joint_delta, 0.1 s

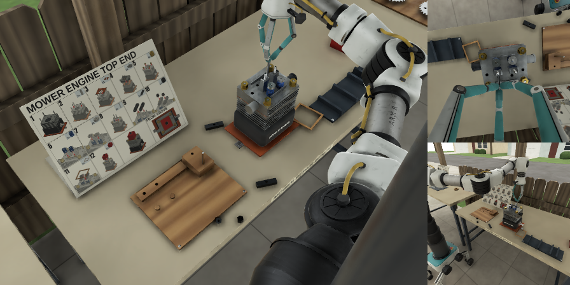R joints 69 80 -55 79 84 -102 -48, 464 -697 269, 1 2 -100, 71 71 2, 3, tips 0 -6 199, 8 5 199, -6 4 199. Torso joints 401. Base. Camera 8 103 1024, 40 -48 -79, -77 -64 0

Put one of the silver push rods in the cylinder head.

R494503499503503509501497t500505498i491496497m507495497 B500500500
